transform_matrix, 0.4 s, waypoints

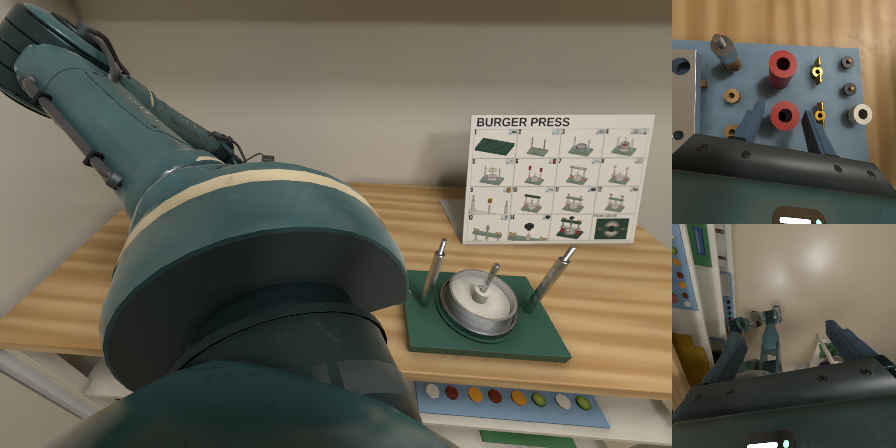R 307 -281 263, 0 0 -100, 0 -100 0, 110. L 78 610 56, 45 -33 -83, -59 -81 0, 53. Base. Head 72 39. Camera 55 81 483, 23 74 -64, 95 -30 0
right matrix: 1.000 -0.001 0.001 0.307 -0.001 -1.000 0.001 -0.281 0.001 -0.001 -1.000 0.263; gripper: 0.110
left matrix: 0.669 -0.589 0.454 0.078 -0.486 -0.808 -0.332 0.610 0.562 0.001 -0.827 0.056; gripper: 0.053
base: 0.000 0.000 0.000
head: 1.263 0.688

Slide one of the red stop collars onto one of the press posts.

left matrix: 0.670 -0.586 0.455 0.078 -0.484 -0.810 -0.330 0.609 0.562 0.001 -0.827 0.057; gripper: 0.000
